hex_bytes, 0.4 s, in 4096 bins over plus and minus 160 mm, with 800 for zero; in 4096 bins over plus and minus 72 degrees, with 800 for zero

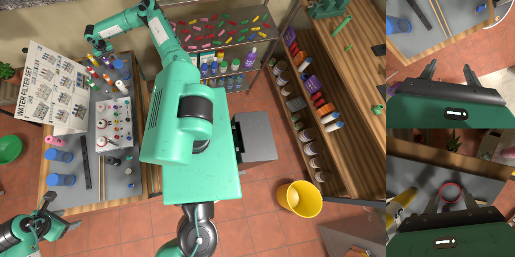R -541 909 764, 1 100 1, 84 -2 54, 58. L -471 707 -118, 1 100 0, 91 -1 -42, 69. Base. Camera 1836, -1 95 31, 100 1 0

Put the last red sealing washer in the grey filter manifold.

7F77F94698008008008508008008008008008005FC800800800
